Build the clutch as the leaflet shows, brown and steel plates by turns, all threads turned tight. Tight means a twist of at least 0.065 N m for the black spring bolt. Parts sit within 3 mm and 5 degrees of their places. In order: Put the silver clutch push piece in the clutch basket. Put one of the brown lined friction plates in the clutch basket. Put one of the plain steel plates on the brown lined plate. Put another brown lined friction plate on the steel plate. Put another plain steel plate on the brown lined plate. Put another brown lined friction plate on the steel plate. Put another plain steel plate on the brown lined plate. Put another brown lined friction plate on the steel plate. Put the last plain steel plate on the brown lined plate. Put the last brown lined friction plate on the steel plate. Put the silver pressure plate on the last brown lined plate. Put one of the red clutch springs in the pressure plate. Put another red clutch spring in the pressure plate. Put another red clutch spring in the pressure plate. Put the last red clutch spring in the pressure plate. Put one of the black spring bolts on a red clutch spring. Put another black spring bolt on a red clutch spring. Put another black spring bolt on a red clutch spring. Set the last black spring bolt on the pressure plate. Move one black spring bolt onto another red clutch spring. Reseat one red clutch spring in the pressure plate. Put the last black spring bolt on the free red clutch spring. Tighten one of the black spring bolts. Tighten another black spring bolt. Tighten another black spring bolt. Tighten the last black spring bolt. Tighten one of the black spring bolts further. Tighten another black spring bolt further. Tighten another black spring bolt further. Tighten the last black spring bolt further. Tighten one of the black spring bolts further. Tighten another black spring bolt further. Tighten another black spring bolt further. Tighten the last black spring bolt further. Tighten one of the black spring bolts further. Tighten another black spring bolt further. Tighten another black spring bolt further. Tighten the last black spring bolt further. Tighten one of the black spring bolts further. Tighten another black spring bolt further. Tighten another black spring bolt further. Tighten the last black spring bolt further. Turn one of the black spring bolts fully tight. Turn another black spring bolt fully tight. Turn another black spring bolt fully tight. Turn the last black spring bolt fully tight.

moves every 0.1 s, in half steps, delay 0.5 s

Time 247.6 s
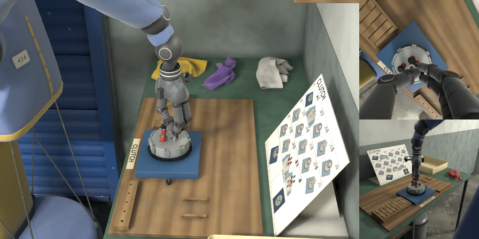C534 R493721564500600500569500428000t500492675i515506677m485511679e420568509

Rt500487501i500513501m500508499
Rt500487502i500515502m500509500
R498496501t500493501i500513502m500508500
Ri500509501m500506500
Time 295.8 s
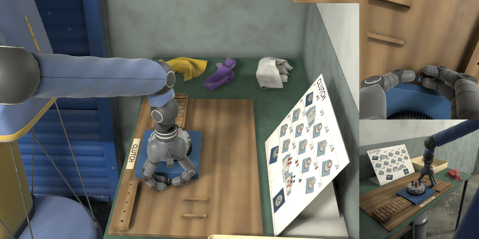C534 R489750533500600500400500492014t500481659i515517660m485517660e417617466

Rt500502500i500500499m500499500
Rt500504499i500500499m500498499
R498500501t500505498i500500499m500497499
Rt500504499
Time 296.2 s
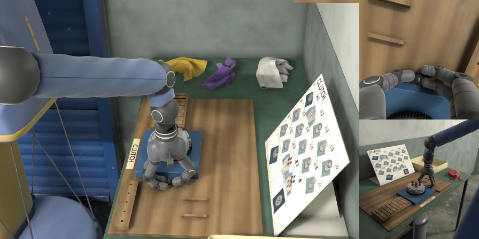C534 R489750533500600500400500492013t500479658i515511660m485518660e417617466

hold
Ri500499500
Rm500497500
hold
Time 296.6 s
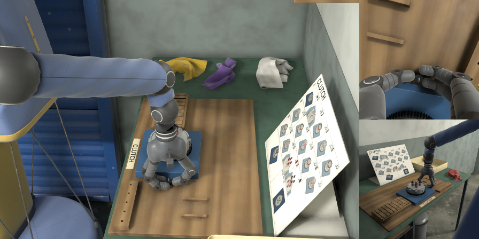C534 R489750533500600500400500492010t500480658i515509659m485517659e418617466

hold
R498494501
R500490503
R500484503
R498480501t500503499i500499500m500496498
R497478495499496498500
R498478487499488498500
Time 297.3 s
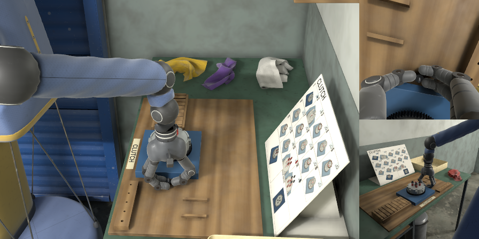C534 R489750533500600500400500492008t500482658i515508659m485517660e417617466

R498482470500464500500
R496490456498440501500e472524471
R494496446498424501500
R493498441498416501500
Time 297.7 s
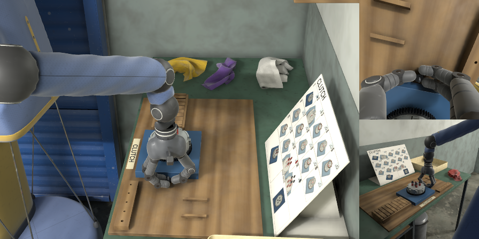C534 R489748533500600500400500492008t500482658i515508659m485517660e416615466

R497494443499414498500
R496498449499418498500
R496502459497426500500e477522477
R497504468497436500500e485526481
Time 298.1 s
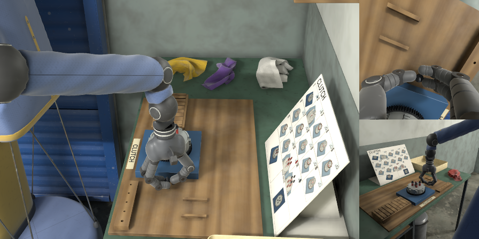C534 R488745526500600500408500461007t500482658i515507659m485517660e410618461

R498506480498452501500
R499502488500468500500
R500498497500484500500
R500496500499494498500
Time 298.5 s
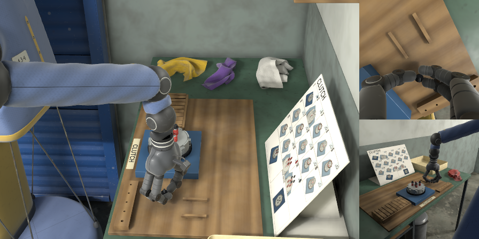C534 R487745514501600501445501416007t500482658i515507659m485517660e404618457

R498498501
hold
R497498502500500500500
hold
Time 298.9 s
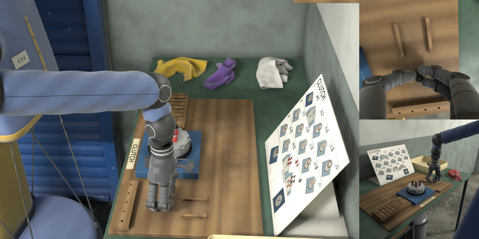C534 R487747510500600500474501404007t500482658i515507659m485517660e402620455

R500496503
Rt500502500m500495498
hold
hold
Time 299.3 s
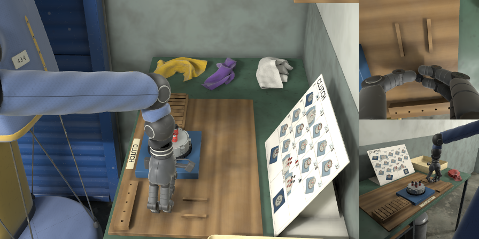C534 R487747510501600500475500403007t500482658i515507659m485517660e402620455

R498496504495500493500
R498496504490500482500
R497494502486500473500
R494494502483500468500e465536471
R495496503478500462500
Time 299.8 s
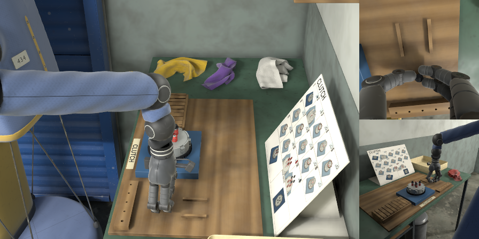C534 R487747510501600500475500403007t500482659i515507659m485516660e402620455

R497498502477500457500
R498496504476500456500
R496496505475500454500
R495496506475500454500
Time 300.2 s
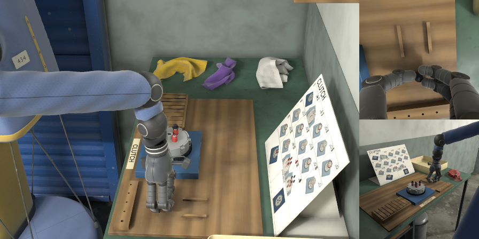C534 R487746510514599493475496403007t500482659i515507659m485516660e397622452

R493496505476500456500e505558487
R495498503479500459500e516566491
R495500503479500463500
R496498505483500468500
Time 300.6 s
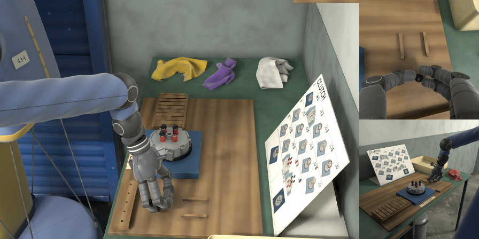C534 R488746509542588477472488405007t500482659i515507659m485516660e394627449

R497496507486500476500
R498498504492500486500
R499498506
hold
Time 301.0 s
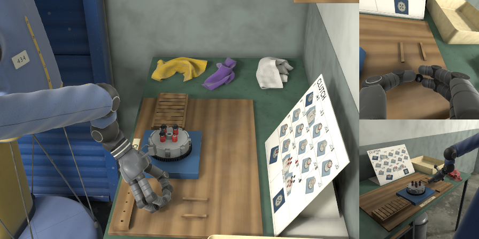C534 R488745509565567465468482407007t500482659i515507659m485516660e399636449

hold
hold
hold
R497496507
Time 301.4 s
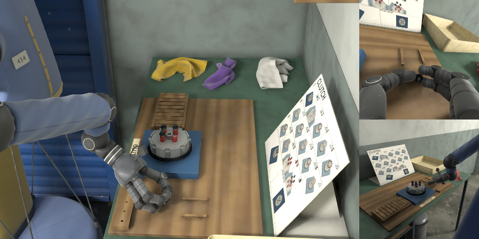C534 R488745509574554461466480408007t500482659i515507659m485516660e404638452

R497496509
hold
hold
hold
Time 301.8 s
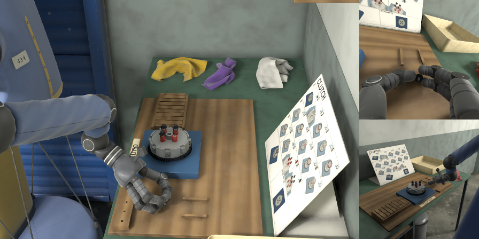C534 R488745509574554461466480408007t500482659i515507659m485516660e405638452

hold
R498500504t500503498m500497499
hold
R496502505
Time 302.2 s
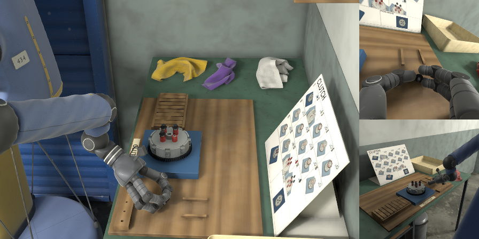C534 R488745510574554461466480408007t500482659i515507659m485516660e407638453

R496502505
hold
R497500507t500503499i500499500m500497499
R497500507t500501500m500498500
R499496506
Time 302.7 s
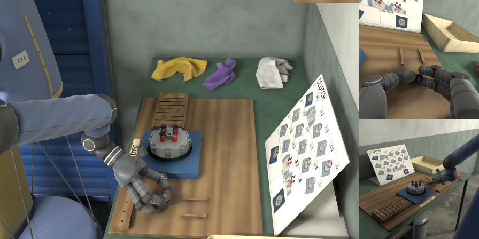C534 R488746510574554460466480408007t500482659i515507659m485516660e406638453

Ri500500501
hold
Rt500501500i500499500
hold
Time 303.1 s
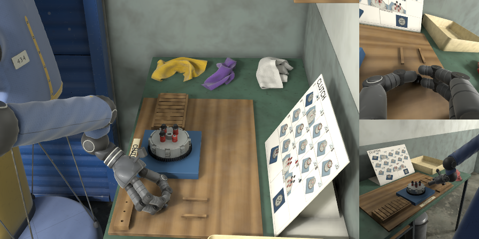C534 R488746510574554461466480408004t500484658i515507659m485515660e406639453

hold
hold
Rm500499500
Rt500499500i500501500m500501500
Rt500498500i500502500m500502500
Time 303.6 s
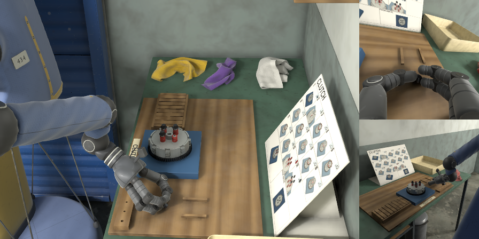C534 R488746510574554461466480408003t500484658i515506659m485514660e406639452

Rt500496500i500504500m500503500
R496496505t500495500i500505500m500505500
Rt500491500i500514501m500508500
Rt500495500i500513501m500505500
Rm500503500
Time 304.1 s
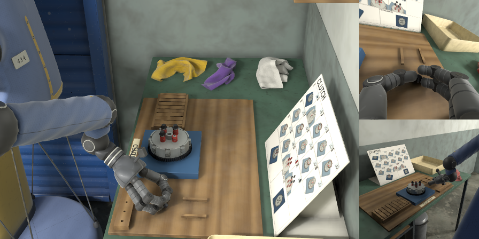C534 R488746510574554461466480408004t500484658i515506659m485515660e406639452

hold
Ri500502500
hold
hold
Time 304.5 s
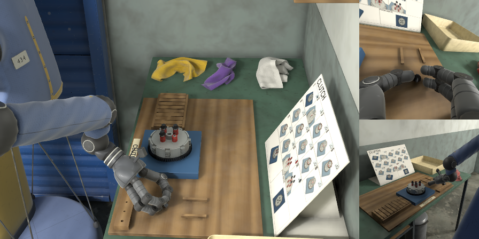C534 R488746509574554461466480408021t500476658i515518660m485522660e406639452

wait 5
R497496507
hold
hold
R499492506500500503500
R499490506500500507500
R500488503504498517500
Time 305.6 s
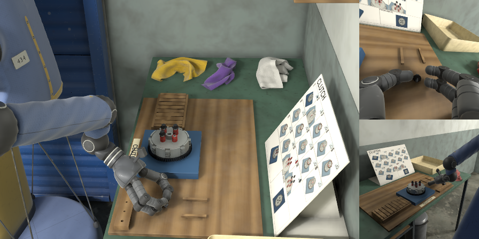C534 R488746510574554461466480408024t500476658i515522660m485522660e406639452

R500490503511494529500
R502488503515490539500
R505490504518488546500
R507492503521486551500e450478484
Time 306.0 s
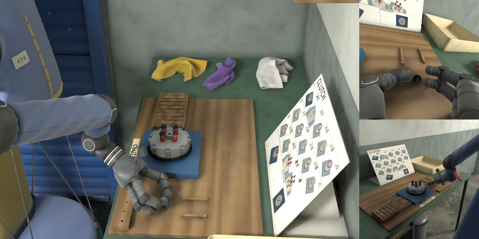C534 R488745510573556461466479408024t500476658i515522660m485522660e406638453

R507496503522486553500
R504496502521486551500
R504498502518488551500
R504498502517488549500
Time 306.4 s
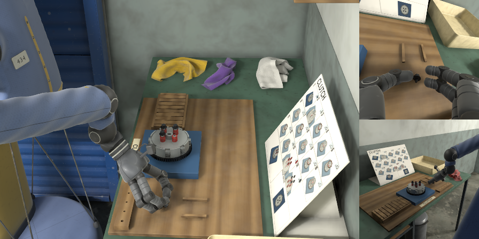C534 R488745510558576470477480405024t500476658i515522660m485522660e394635447

R504498502516490545500e543486523
R501498502512492535500
R501498502509494528500
R500498503507496517500
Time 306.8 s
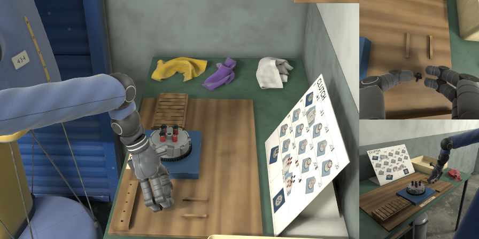C534 R488745511529595487491489401024t500476658i515522660m485522660e393630448

R498498501504498509500
hold
hold
hold
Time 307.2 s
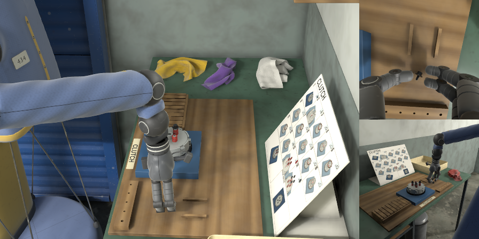C534 R488746511504600498500498400024t500476658i515522660m485522660e401628453

hold
hold
R500496500
hold
R500498500
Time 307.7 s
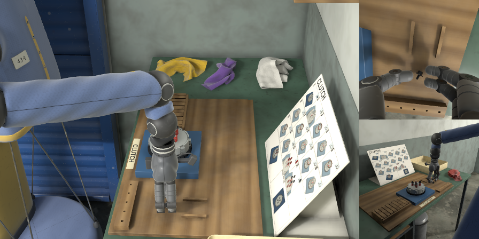C534 R488746511500600500501500400024t500476658i515522660m485522660e403628453

hold
hold
R498496501498502501500
R500500500500510500500
R502504499500518500500
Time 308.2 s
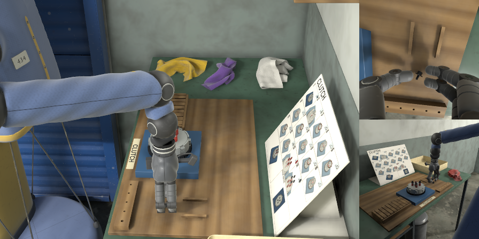C534 R488746511500600500501500400024t500476658i515522660m485522660e403628453

R500508500500514500500
R498508501
R498506501
R498504501
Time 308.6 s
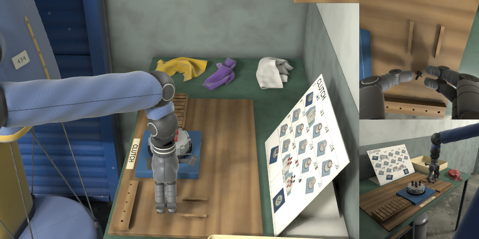C534 R489746510500600500498500400024t500476658i515522660m485522660e403628454

R500504503
R500504503
R500502503
R500500503
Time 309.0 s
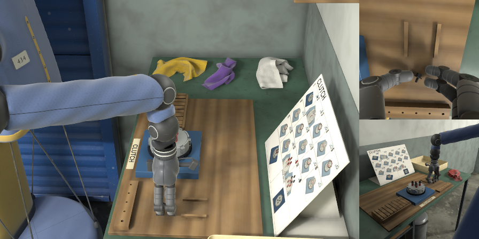C534 R489748510499600500492500400024t500476658i515522660m485522660e403629453

R498500501
R497500502
R497502502
hold
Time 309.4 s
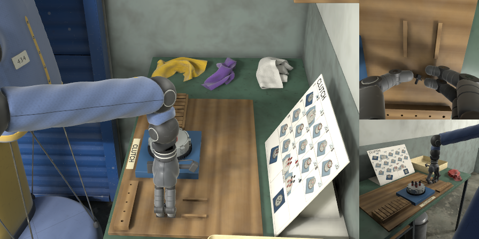C534 R489750510499600500492500400024t500476658i515522660m485522660e404630453

R500496503
hold
hold
hold
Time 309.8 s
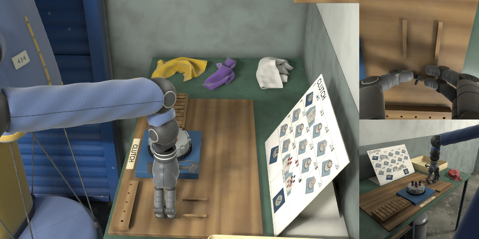C534 R489750510499600500492500400024t500476658i515522660m485522660e404631453

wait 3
R498498504t500504500i500496500m500496500
Rt500505500i500495500m500495500
Rm500495500
Rt500503500i500495500m500495500
Rt500503500i500495500m500495500
Rt500498500i500495500m500501500
Ri500495500m500501500
Ri500495500
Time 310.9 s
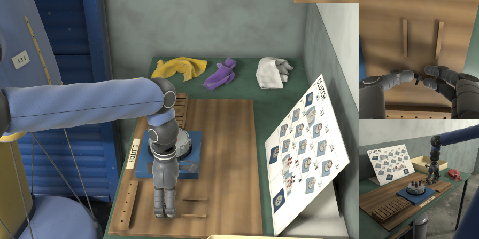C534 R489750510499600500492500400017t500480658i515519660m485519660e404631453

Ri500495500
Ri500495500
Rt500503499i500500499m500498499
Rt500504499i500500499m500497499
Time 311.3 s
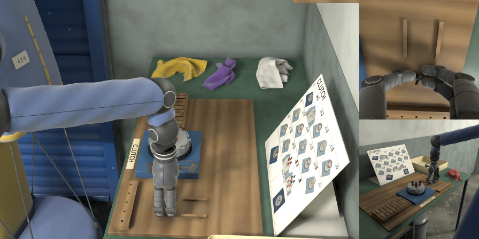C534 R489750510499600500492500400013t500480658i515513660m485517660e404631453

hold
hold
Rt500502500
hold
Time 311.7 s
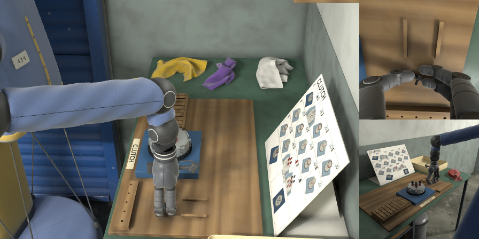C534 R489750510499600500492500400012t500479658i515508660m485517660e404631453

Rm500497499
hold
hold
R498492501
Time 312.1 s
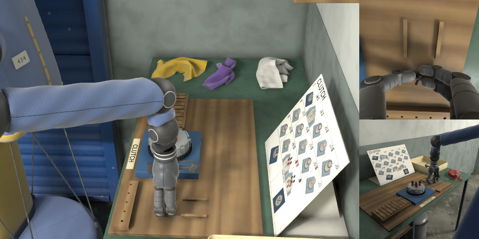C534 R489750510499600500492500400009t500481658i515508659m485517660e404631453

R497488502498500497500
R498484504495502489500
R498484504491504477500
R497484502486504463500
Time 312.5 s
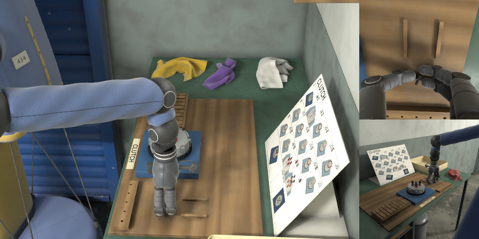C534 R489750510499600500492500400009t500481658i515508659m485517660e404631453

R494486502482506454500
R494488502479506449500
R495492503478506447500e463522479
R496496505479506446500e474526484
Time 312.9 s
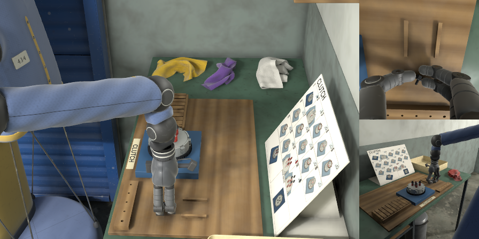C534 R489749510504600497491498400009t500481658i515508659m485517660e400630452

R495496506479506446500
R492498503481506452500
R493498505483506458500
R495500503488504469500
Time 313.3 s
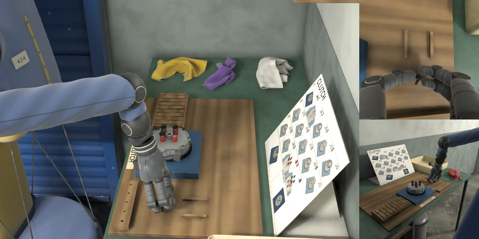C534 R489746510536592484485489402009t500481658i515508659m485517660e391633447

R498502504493502480500
R498500504495502489500
R498500504
hold
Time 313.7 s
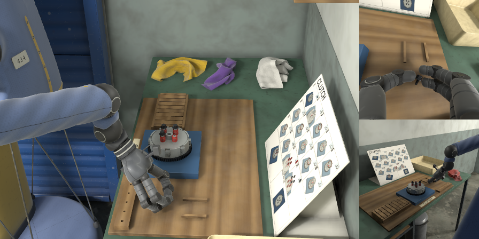C534 R489745510563571470475482405009t500481658i515508659m485517660e392639446

R498498504500500500500
hold
hold
R500496503
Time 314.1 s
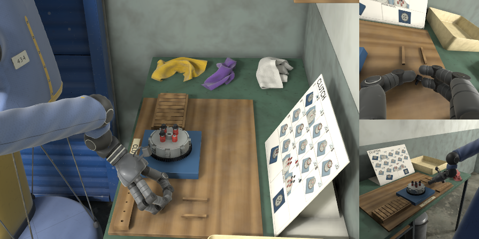C534 R489746510571561466471481406009t500481658i515508659m485517660e394642446

hold
hold
R498498504
R498500504
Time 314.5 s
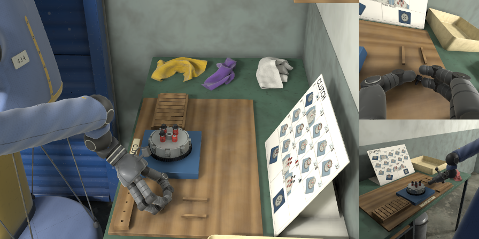C534 R489746510571561465471481406009t500481658i515508659m485517660e394642446

R498502504
R498502504
hold
R498500504
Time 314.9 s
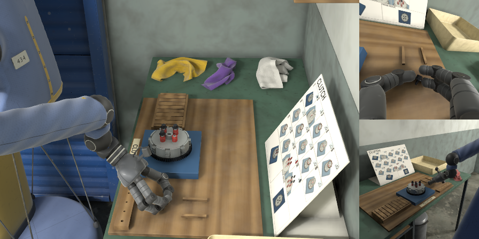C534 R489746510571561466471481406009t500481658i515508659m485517660e394642446

hold
R498496504
hold
hold
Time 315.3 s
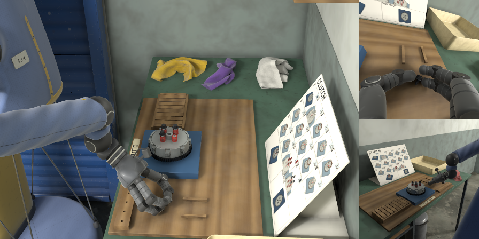C534 R489747510571561466471481406009t500481658i515508659m485517660e394643446

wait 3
Rt500502499m500498500
Rt500501500m500499500
Rt500499500m500501500
Rt500498500i500502500m500502500
Rt500497500i500504500m500503500
Rt500496500i500505500m500504500
Rt500495500i500512501m500505500
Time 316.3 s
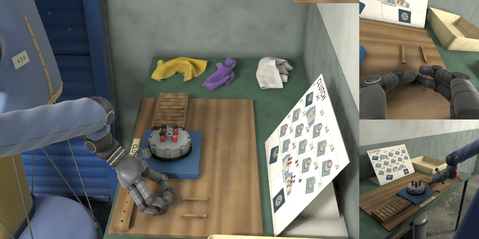C534 R489747510571561466471481406009t500481658i515508659m485517660e394643446

Rt500497500m500503500
Rt500499500
Ri500504500
hold
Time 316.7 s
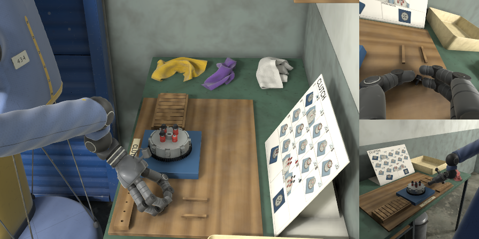C534 R489747510571561466471481406013t500479659i515511659m485519660e394643446

hold
hold
hold
hold
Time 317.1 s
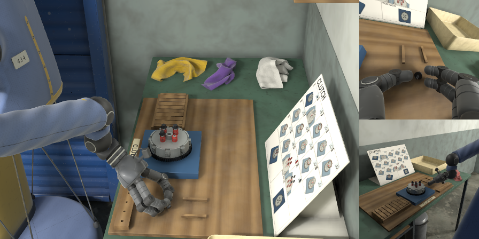C534 R489747510571561466471481406024t500475659i515522660m485522660e394643446

hold
R498494504
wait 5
R499496506
hold
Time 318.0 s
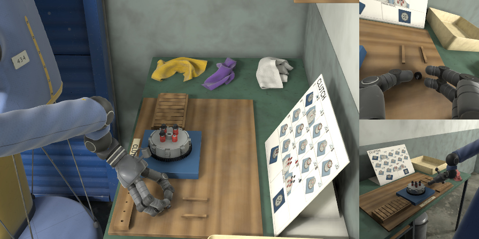C534 R489747510571561466471481406024t500476659i515523660m485522660e394643446

hold
R498494504501500502500
R498492504503500505500
R502492503508500514500
R504492502513500525500
R506492501517502535500
R506494501521502541500
